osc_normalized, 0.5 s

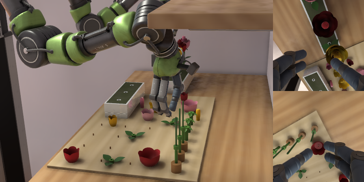R 630 -306 192, -1 0 -100, -39 -92 0, 20, tips 0 -19 146, 12 18 147, -12 18 147. L 498 421 251, 0 1 -100, 85 -52 0, 43, tips 0 31 145, 12 -30 146, -12 -30 146. Base. Camera 797 -1203 546, -25 91 -32, 97 25 -4

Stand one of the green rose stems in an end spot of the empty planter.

[0.062, 0.013, -0.001, -0.004, 0.001, 0.028, 0.68, 0.000, 0.000, 0.000, 0.000, 0.000, 0.000, 0.000, 0.000, 0.000, -0.002, -0.001, 0.001, 0.000, 0.000, 0.000, 0.31, 0.000, 0.000, 0.000, 0.000, 0.000, 0.000, 0.000, 0.000, 0.000, 0.000, 0.000, 0.000]
